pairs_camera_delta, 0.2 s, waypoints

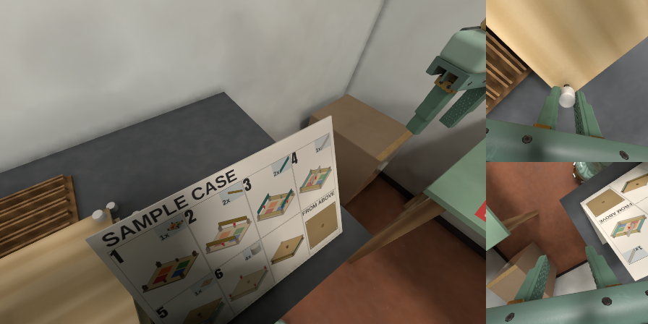R 291 -62 315, 1 62 78, -97 19 -14, 52. L -608 251 322, -1 62 79, -37 73 -58, 21. Base. Head 0 52. Camera 517, 0 -62 -79

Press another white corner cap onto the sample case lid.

R: position x=+0 y=+0 z=+1 | L: position x=+0 y=+3 z=+4 rotation rx=-0.1 ry=+0.4 rz=+0.6 grip=-21 | base forward=+0 left=+0 turn_left=+0.0 | head pan=+0.2 tilt=+0.0
